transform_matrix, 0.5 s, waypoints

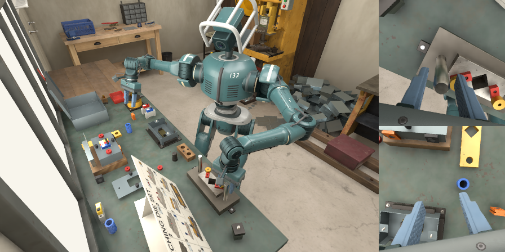R 323 -441 216, 30 -6 -95, -21 -98 0, 50. L 546 180 112, -1 0 -100, -28 -96 1, 38. Base. Camera 1040 282 788, -71 -36 -61, -44 90 -3
right matrix: 0.928 -0.214 0.304 0.323 -0.204 -0.977 -0.063 -0.441 0.310 -0.004 -0.951 0.216; gripper: 0.050
left matrix: 0.961 -0.276 -0.013 0.546 -0.276 -0.961 -0.003 0.180 -0.012 0.006 -1.000 0.112; gripper: 0.038
base: 0.000 0.000 0.000

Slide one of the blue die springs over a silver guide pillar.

right matrix: 0.948 -0.077 0.310 0.339 -0.074 -0.997 -0.022 -0.485 0.311 -0.002 -0.950 0.121
left matrix: 0.961 -0.275 -0.010 0.540 -0.275 -0.961 0.003 0.185 -0.010 0.000 -1.000 0.168; gripper: 0.039
